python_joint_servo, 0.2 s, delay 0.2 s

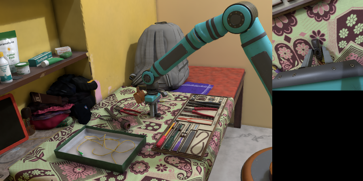R joints 48 25 104 0 51 -6, 564 -561 20, 0 0 -100, 67 74 0, 32. Base. Camera 931 830 725, -18 -91 -36, -97 23 -8
arm.servo_j([0.840, 0.443, 1.808, 0.002, 0.890, -0.111])
arm.gripper.move(0.032)
base.move(0.000, 0.000, 0.000)

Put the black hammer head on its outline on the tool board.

arm.servo_j([0.840, 0.440, 1.811, 0.003, 0.882, -0.112])
arm.gripper.move(0.000)
